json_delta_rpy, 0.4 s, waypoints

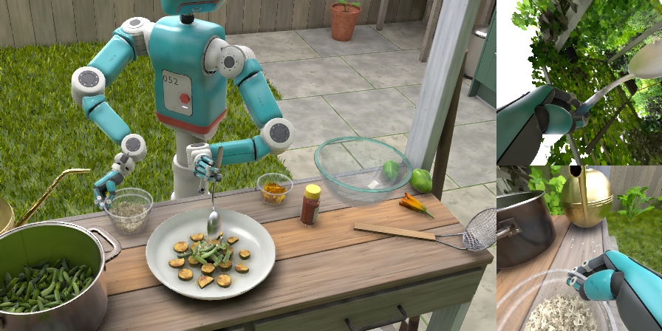R 432 19 64, 64 52 -56, 52 -83 -17, 0, tips 10 27 81, 14 33 83, 3 32 82, -8 29 81, -18 30 72. L 352 275 190, 28 96 9, -82 29 -49, 0, tips 8 -31 78, 13 -25 74, 3 -22 51, -7 -26 68, -13 -25 36. Camera 1240 726 919, -76 -33 -57, -43 90 6

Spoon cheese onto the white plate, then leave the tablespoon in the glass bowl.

{"right": {"position": {"x": 0.2, "y": -0.2, "z": -0.3}, "rotation": {"roll": 0.0, "pitch": -0.1, "yaw": 0.0}, "thumb": {"thumb_x": 3.1, "thumb_y": 25.0, "thumb_z": -16.0}, "index": {"index_x": -3.0, "index_y": -23.0, "index_z": -16.0}, "middle": {"middle_x": 0.4, "middle_y": -4.0, "middle_z": -1.9}, "ring": {"ring_x": 0.1, "ring_y": -3.0, "ring_z": -2.1}, "little": {"little_x": 0.1, "little_y": -0.1, "little_z": 0.2}}, "left": {"position": {"x": -0.5, "y": -2.2, "z": -0.3}, "rotation": {"roll": 1.4, "pitch": -0.4, "yaw": 0.0}, "thumb": {"thumb_x": 7.7, "thumb_y": -20.1, "thumb_z": -11.8}, "index": {"index_x": -1.7, "index_y": 11.2, "index_z": -10.7}, "middle": {"middle_x": 0.7, "middle_y": 0.7, "middle_z": 7.3}, "ring": {"ring_x": -0.9, "ring_y": 6.5, "ring_z": -8.0}, "little": {"little_x": 0.0, "little_y": 0.0, "little_z": -0.1}}}
